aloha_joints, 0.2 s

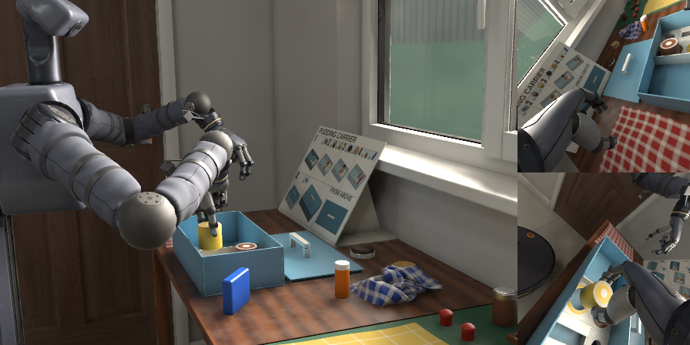R joints 53 53 -55 125 90 -71 -36, 393 -116 116, 11 1 -99, -11 99 -1, 46, tips 15 15 124, 24 77 126, 7 77 125, -10 43 56, -22 42 51. L joints 55 61 -46 119 71 -73 15, 500 219 168, 0 0 -100, -82 57 0, 53, tips 15 -13 124, 24 -80 125, 6 -81 126, -10 -40 66, -21 -39 60. Torso joints 615. Base. Camera 224 -1504 508, 20 96 -19, 98 -21 -3
[0.954, 1.061, -0.796, 2.082, 1.247, -1.273, 0.267, 0.55, 0.015, -0.013, 0.124, 0.024, -0.080, 0.125, 0.006, -0.081, 0.126, -0.010, -0.040, 0.066, -0.021, -0.039, 0.060, 0.931, 0.931, -0.969, 2.186, 1.571, -1.238, -0.625, 0.48, 0.015, 0.015, 0.124, 0.024, 0.077, 0.126, 0.007, 0.077, 0.125, -0.010, 0.043, 0.056, -0.022, 0.042, 0.051, 0.615, 0.000, 0.000, 0.000]

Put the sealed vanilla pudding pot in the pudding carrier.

[0.953, 1.062, -0.796, 2.083, 1.247, -1.273, 0.267, 0.55, 0.015, -0.013, 0.124, 0.024, -0.081, 0.125, 0.006, -0.081, 0.126, -0.010, -0.040, 0.065, -0.021, -0.039, 0.060, 0.868, 0.936, -0.996, 2.171, 1.517, -1.188, -0.668, 0.33, 0.016, 0.030, 0.122, 0.023, 0.069, 0.125, 0.006, 0.070, 0.123, -0.011, 0.043, 0.056, -0.022, 0.042, 0.051, 0.615, 0.000, 0.000, 0.000]
